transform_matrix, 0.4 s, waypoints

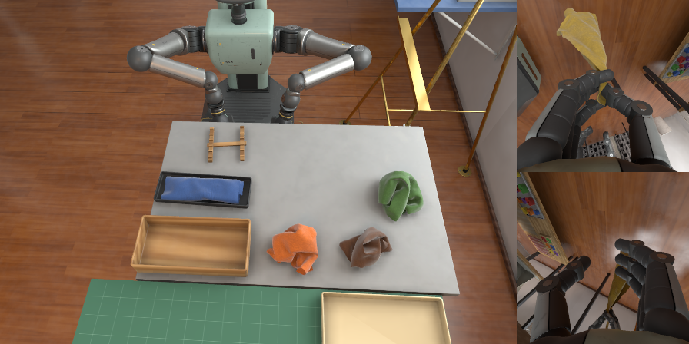R 490 -52 471, 49 20 -85, -86 0 -50, 35, tips 0 -27 145, 23 25 147, 0 25 147, -23 25 147. L 490 175 480, 32 -25 -91, 94 -1 33, 0, tips 0 4 144, 23 5 143, 0 -11 150, -23 3 143. Base. Camera 1536 192 1870, -54 -6 -84, -5 100 -4
right matrix: 0.101 -0.865 0.492 0.490 -0.979 0.001 0.202 -0.052 -0.175 -0.502 -0.847 0.471; gripper: 0.035; thumb: 0.000 -0.027 0.145; index: 0.023 0.025 0.147; middle: 0.000 0.025 0.147; ring: -0.023 0.025 0.147
left matrix: 0.091 0.942 0.322 0.490 0.968 -0.008 -0.250 0.175 -0.233 0.335 -0.913 0.480; gripper: 0.000; thumb: 0.000 0.004 0.144; index: 0.023 0.005 0.143; middle: 0.000 -0.011 0.150; ring: -0.023 0.003 0.143
base: 0.000 0.000 0.000

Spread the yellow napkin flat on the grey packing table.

right matrix: 0.100 -0.865 0.491 0.490 -0.980 0.001 0.201 -0.052 -0.174 -0.501 -0.848 0.471; middle: 0.000 0.026 0.147
left matrix: 0.112 0.940 0.324 0.485 0.951 -0.007 -0.310 0.181 -0.289 0.342 -0.894 0.563; thumb: 0.000 -0.009 0.137; middle: 0.000 0.007 0.142; ring: -0.023 0.003 0.144
